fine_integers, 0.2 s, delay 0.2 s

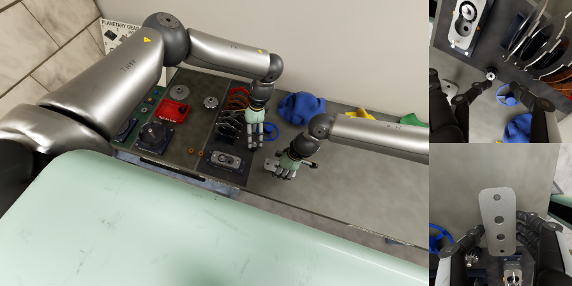R 446 -175 935, 1 0 -100, -100 -1 -1, 53, tips 0 -37 145, 23 34 147, 0 34 147, -23 34 147. L 555 7 1009, 0 0 -100, 89 45 0, 30, tips 0 25 145, 23 -103 129, 0 -23 147, -23 -103 129. Base. Head 19 62. Camera 118 19 1637, 44 15 -89, 33 -95 0
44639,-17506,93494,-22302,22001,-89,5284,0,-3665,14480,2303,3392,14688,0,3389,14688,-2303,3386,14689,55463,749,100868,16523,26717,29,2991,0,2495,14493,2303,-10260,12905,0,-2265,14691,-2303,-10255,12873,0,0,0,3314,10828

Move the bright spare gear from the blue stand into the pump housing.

44593,-17479,93518,-22314,22013,-113,3811,0,-2018,14117,2303,2520,14514,0,2517,14513,-2303,2513,14513,54483,-4104,95656,14207,28029,-25,3023,0,2474,14493,2303,-10271,12894,0,-2318,14707,-2303,-10261,12865,4,8,0,3312,10826
